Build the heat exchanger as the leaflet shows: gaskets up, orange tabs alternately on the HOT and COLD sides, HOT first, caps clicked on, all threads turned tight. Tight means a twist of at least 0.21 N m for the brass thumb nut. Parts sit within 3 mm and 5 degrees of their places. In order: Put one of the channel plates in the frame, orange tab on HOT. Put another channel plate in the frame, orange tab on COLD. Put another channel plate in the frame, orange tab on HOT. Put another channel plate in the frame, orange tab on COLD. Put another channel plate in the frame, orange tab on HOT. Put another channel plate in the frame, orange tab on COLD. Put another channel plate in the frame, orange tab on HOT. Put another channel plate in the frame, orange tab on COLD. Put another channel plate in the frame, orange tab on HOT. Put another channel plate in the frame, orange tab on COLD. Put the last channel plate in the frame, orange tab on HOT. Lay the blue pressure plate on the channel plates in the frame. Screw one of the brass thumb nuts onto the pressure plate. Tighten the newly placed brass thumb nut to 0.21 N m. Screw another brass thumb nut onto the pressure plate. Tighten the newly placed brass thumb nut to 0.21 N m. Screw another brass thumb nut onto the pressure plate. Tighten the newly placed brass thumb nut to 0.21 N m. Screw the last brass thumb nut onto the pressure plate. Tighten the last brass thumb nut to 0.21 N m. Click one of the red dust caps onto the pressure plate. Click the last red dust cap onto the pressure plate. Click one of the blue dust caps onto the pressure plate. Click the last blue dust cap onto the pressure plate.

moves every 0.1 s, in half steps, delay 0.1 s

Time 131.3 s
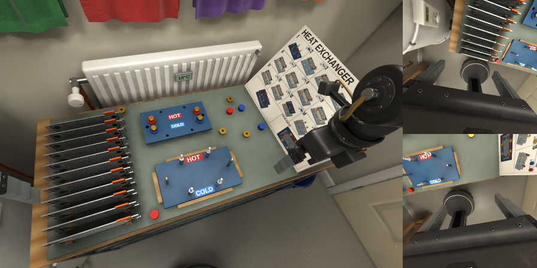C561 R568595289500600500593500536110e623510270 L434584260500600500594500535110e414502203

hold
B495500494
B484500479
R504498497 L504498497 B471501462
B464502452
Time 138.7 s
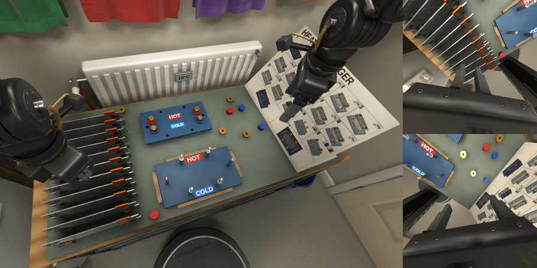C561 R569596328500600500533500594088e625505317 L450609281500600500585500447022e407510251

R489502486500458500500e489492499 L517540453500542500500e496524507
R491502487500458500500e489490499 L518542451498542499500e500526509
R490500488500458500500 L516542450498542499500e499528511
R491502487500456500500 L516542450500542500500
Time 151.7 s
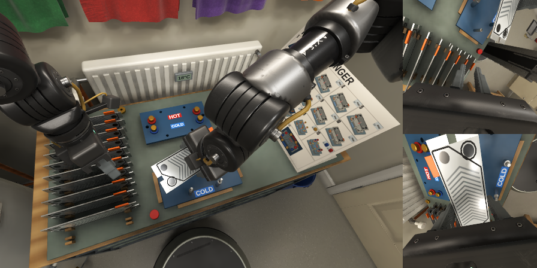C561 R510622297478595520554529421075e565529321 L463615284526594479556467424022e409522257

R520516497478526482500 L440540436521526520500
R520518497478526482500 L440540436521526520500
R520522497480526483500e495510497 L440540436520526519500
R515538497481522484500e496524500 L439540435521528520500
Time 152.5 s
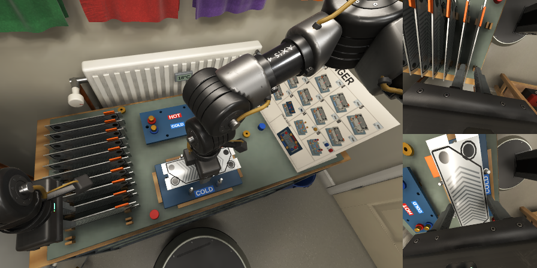C561 R515634296501600500531500405075e563537321 L441629261500600500532500405022e394528240

hold
hold
hold
hold
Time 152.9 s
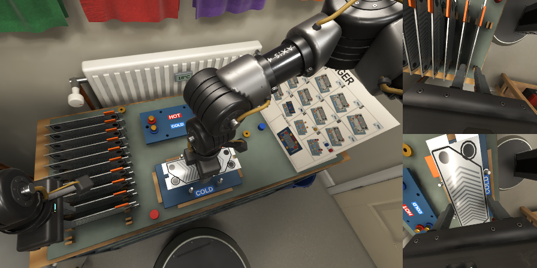C561 R515634296501600500531500405075e563537321 L442629261500600500532500405022e394528240

hold
R501498498
hold
hold
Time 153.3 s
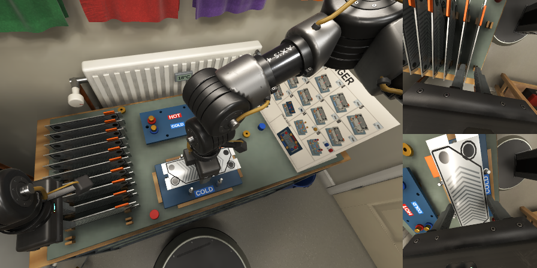C561 R515634296501600500531500405075e563537321 L442629261500600500532500405022e394528240

R500498500
hold
R500504500 L500510500
R500512500 L500528500
R500530500 L498542499
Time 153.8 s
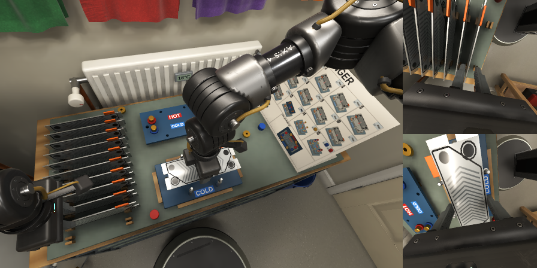C561 R515634296501600500531500405075e563537321 L441629261500600500532500405022e394529240

R499548502 L498548499
R499564502 L498544499500502500500
R500570500 L501538498
R501562498 L500530500
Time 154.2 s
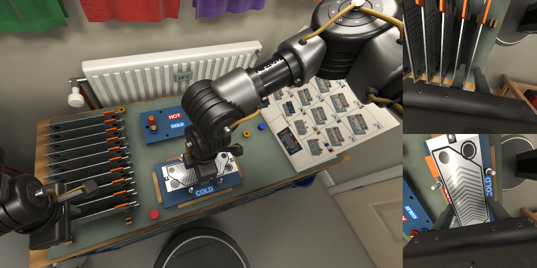C561 R515642296501600500531500405075e562544320 L441638261500600500532500405022e394536241

R503550499 L501524498
R500530500501500503500 L500514500
hold
hold
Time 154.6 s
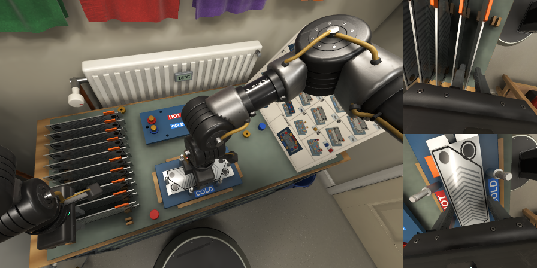C561 R515653296500600500532500405075e562552319 L441643261500600500531500405022e394540241

hold
R500500500500500500513 L501500498501500498478
R500500500
L500500500
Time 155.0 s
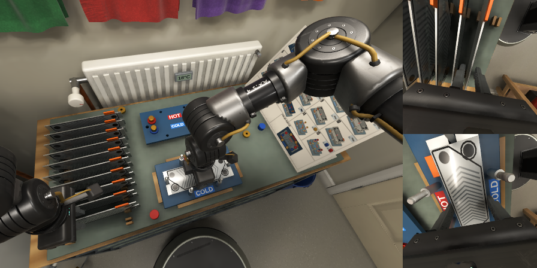C561 R515653296500600500532500405075e562552319 L441643261500600500531500405022e394540241

hold
hold
hold
R500474500 L500480500
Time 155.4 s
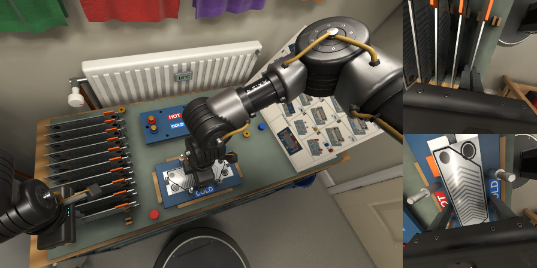C561 R515653296500600500532500405088e562552319 L441643261500600500531500405003e394540241

R500430500 L501448498e500456500
R500392500500502500500 L501422498492500498500
R501376498497504501500 L503418495482500495500
R501392498495512502500 L504426493471500490500
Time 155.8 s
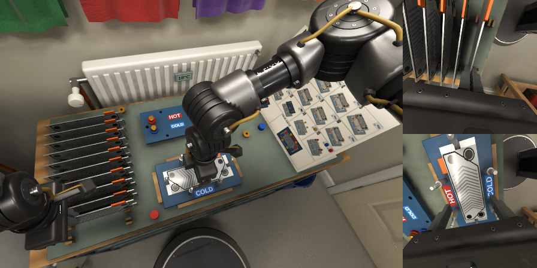C561 R515639296499600500531500405088e563544321 L441633261501600497531497405003e394533240

R497418501491524504500 L505436491465500489500
R496448500486534506500 L509444496464496486500
R496466503485538508500 L518452500467490486500
R496472503484538510500 L529460508472482484500
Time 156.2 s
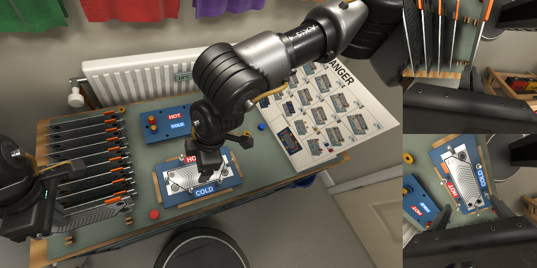C561 R514624296496600494515495401088e568533323 L442621260509597476532474409003e396524242

R496474500484538510500 L542470515481474484500
R494474499484538510500 L546480519488468485500
R494474499485538508500 L549486523491466487500e499508502
R495474502487538509500e539498506 L551488524491464487500e499510502
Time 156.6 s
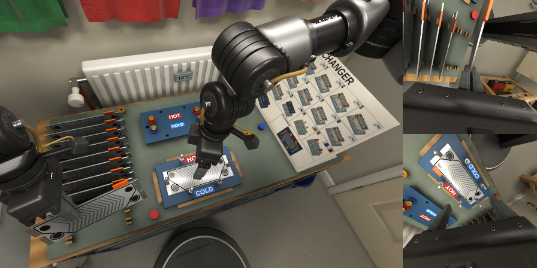C561 R513619296486598486490484402088e577534325 L450615263524591467543459420003e397523244

R495474502487538509500 L552488526492466485500
R495474502485538508500 L552486526492464485500
R496474500485538508500 L550488525494464486500
R493472501484538510500 L550488525493464487500
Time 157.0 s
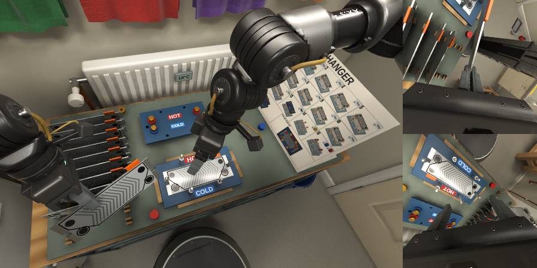C561 R512614297477595481466474410088e585534326 L460613268540586469557450434003e397526244

R495474502486538511500 L550488525492466485500
R495474502484538510500 L550486525492466485500
R494474504485538508500 L550486525492464485500
R496472504485540508500 L549486527493464487500
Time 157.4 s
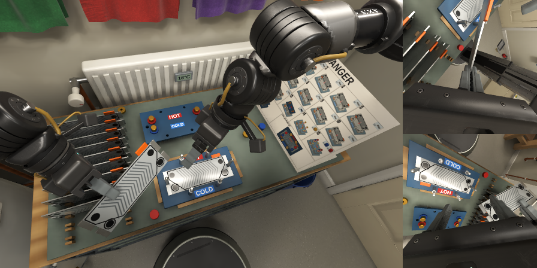C561 R511609297465591479446463424088e593536327 L470611272554581476565442452003e395531243

R494472504487538509500 L549486527493466487500e494524495
R494472504487538509500 L549486527494466486500e495520493
R496474504487538509500 L549486527492466485500
R496472504484538510500 L548486529492464485500
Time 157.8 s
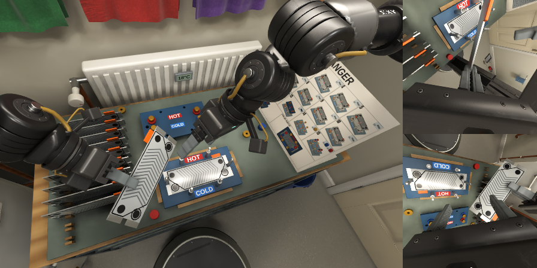C561 R510603298455587481431453444088e599537327 L479608278565575486569434471003e395536242

R494474504484538510500 L546488528492464485500
R493472505484538510500 L548486529494464486500
R495472506487538509500e523496498 L548486529493466487500
R487486504487536509500e512502499 L548486529493466487500
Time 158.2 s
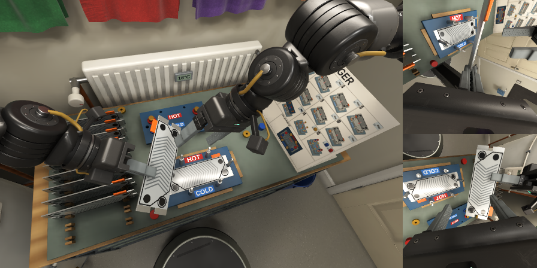C561 R509598299445582485424444469088e605539327 L489606283574568499567427492003e394542240

R470512501489532508500 L546486528492466485500
R466528496491524504500 L536490523493472487500
L518490514497484492500
R491506500
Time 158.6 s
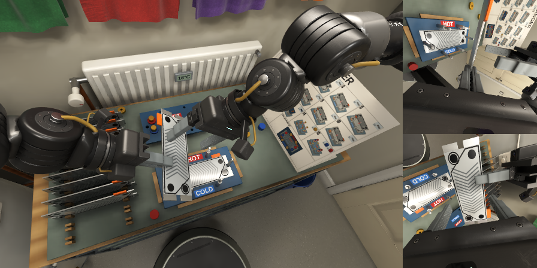C561 R504600299440579491422439488088e604542327 L497603288578562511561421509003e395547241

hold
hold
hold
hold
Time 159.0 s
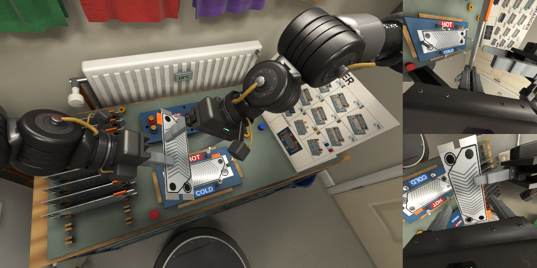C561 R504600299439579491422439488088e603542327 L497603288578561512561421509003e395548241

R500500500
hold
R502500501
hold
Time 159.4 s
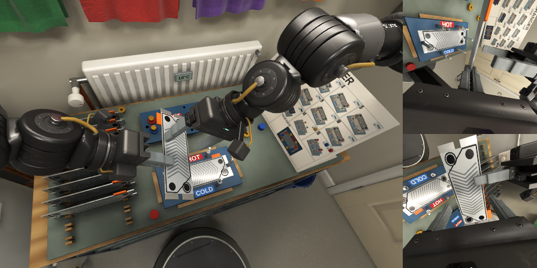C561 R504600299439579491422439488088e603542327 L497603288578561512561421509003e395548241

hold
hold
R484518496499500502500 L500500500
R470534494
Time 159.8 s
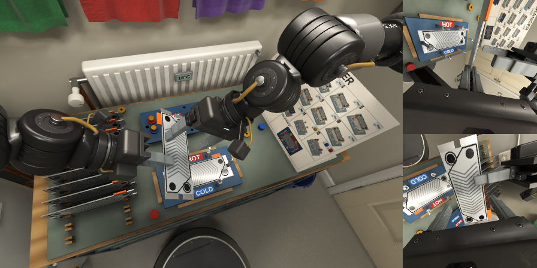C561 R504600300439579491422439488088e603542327 L497603288578561512561421509003e395548241

R469538491
R478526495500502500500
hold
R498504499
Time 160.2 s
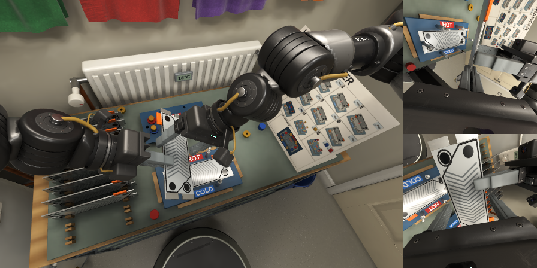C561 R498607299439579491422438489088e599548327 L497604288578561511561421509003e395548241

hold
R502500501500500500478
R500500500
hold
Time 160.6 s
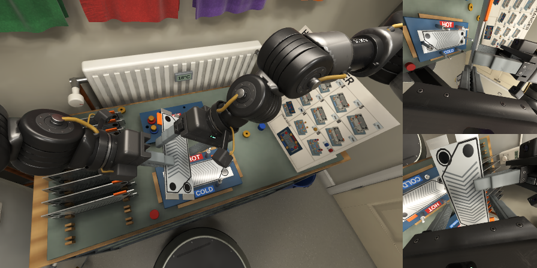C561 R498607299439579491422438489085e598548327 L497603288578561512561421509003e395548241

hold
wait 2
L500500500500500500519
hold
hold
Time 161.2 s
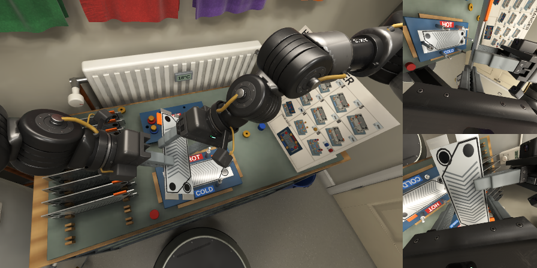C561 R498607299439579491422438489075e598548327 L497603288578561511561421509003e395548241

hold
hold
hold
R513510500503496499500 L484488496
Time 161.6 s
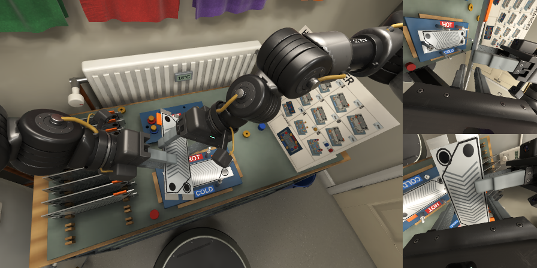C561 R498607299439579491422438489075e598548327 L497604288578561511561421509022e395548241

R537530503505486498500 L453468492501502503500
R546540503509476496500 L435464487505510507500
R534530499511468492500 L446484484507520513500e487456482
R516516495513464491500 L462508483510526516500
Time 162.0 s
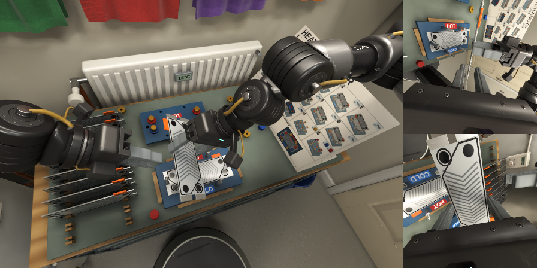C561 R504612299442580488423440478075e603551326 L488599287577563510563423505022e391544236

R509512496513462491500 L471522487511528519500
R509514496515462492500 L471528487511530519500
R508512497515462492500 L473526486510530521500
R509512496515464492500 L475526487512530520500
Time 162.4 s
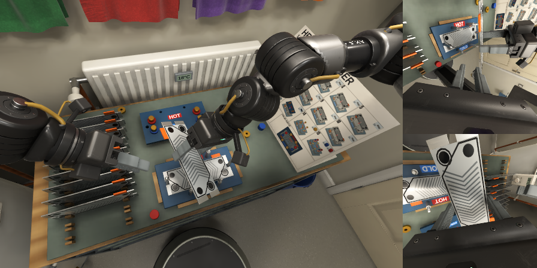C561 R506615298450585482428448454075e600548326 L482603284570572501571431487022e392538237

R510512494514464489500 L476526486512530520500
R509510496514464489500 L473526486511528519500
R508512497516462490500 L472524488510528521500
R509514496515462492500 L472526488510528521500
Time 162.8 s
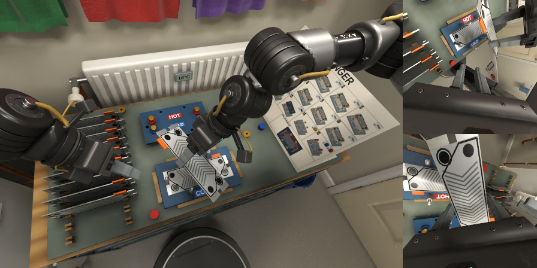C561 R508618297461590480439458432075e594545327 L477608282559580494575442467022e394535241

R510512498513462491500 L473524491512528520500
R511510496513462491500 L474526489512530520500
R511512496513462491500 L472526488512530520500e513478518
R508512497515462492500e464476495 L471526487511530519500
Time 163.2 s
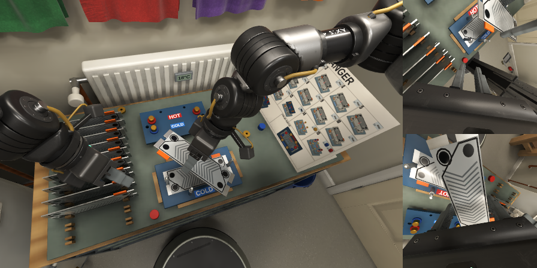C561 R510620297472594480457469415075e588542327 L472613280547588490573455449022e396532244

R510512498515462492500 L471524490511528519500
R510510498515464492500 L473522491511528519500
R510510498514464489500 L471524490511528519500
R510512498514462489500 L473524491512530520500
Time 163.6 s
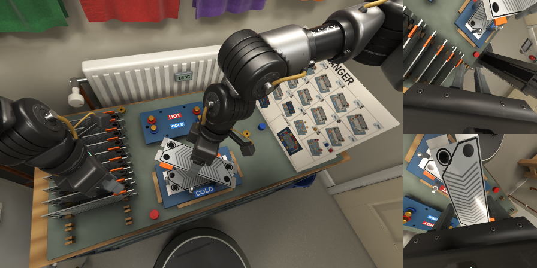C561 R512623296482597483479480404075e581538326 L466618278534594489566469432022e399529247

R509510500515462492500 L471524490512528520500
R509512500515462492500 L473522491512528520500
R509510500515462492500 L471524490511528519500
R509510500514462489500 L473524491511530519500
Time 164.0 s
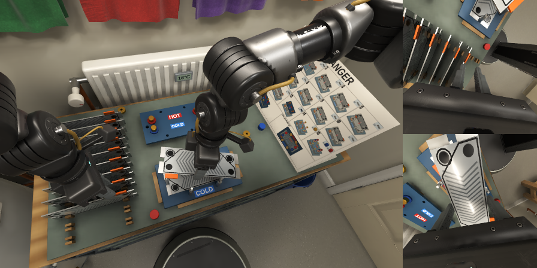C561 R513625296491599490503490401075e574535324 L461622276519598492555483418022e401529250

R507510499513464491500 L471524492511530519500
R507524499513466491500 L472522493512530520500
R506544501512474495500 L472522493512528520500
R504548500506482496500 L479518494510522516500e510498512
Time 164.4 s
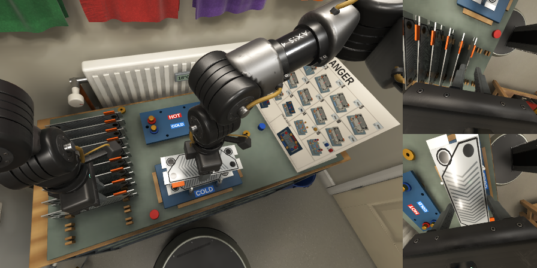C561 R515629296499600498527498404075e566534322 L455627275506600497539495408022e403529252

R503530499 L488510496504512509500
hold
hold
hold
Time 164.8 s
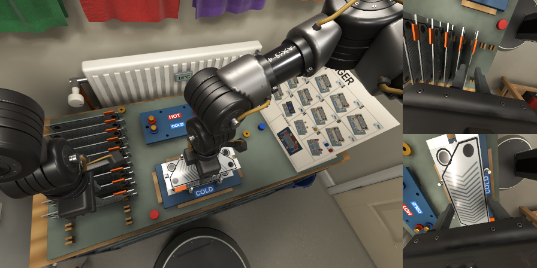C561 R515634296500600499532500405075e564538321 L453629274500600500532500405022e404529254

hold
hold
R500498500
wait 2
R500506500 L500518500
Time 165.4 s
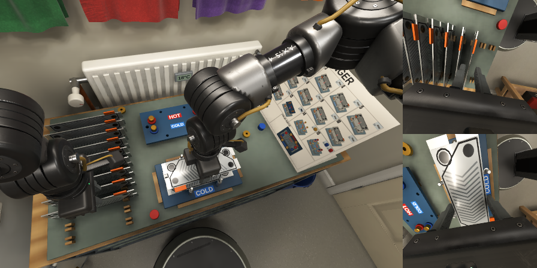C561 R515634296500600499532500405075e564538321 L453629274500600500532500405022e404529254

R500518500 L502536501
R500540500 L503548499
R499556502502500501500 L501548498
R500566500 L501542498
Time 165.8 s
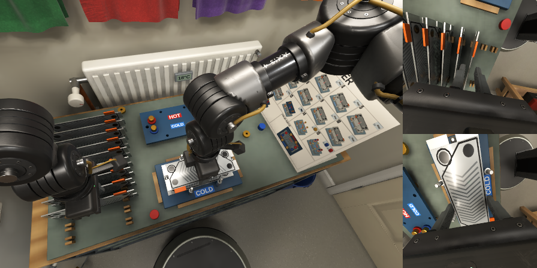C561 R515639296500600500532500405075e563540321 L453635274500600500532500405022e405533255

R500564500 L500534500
R501552498 L500524500
R501538498 L501518498
R500518500 L500510500
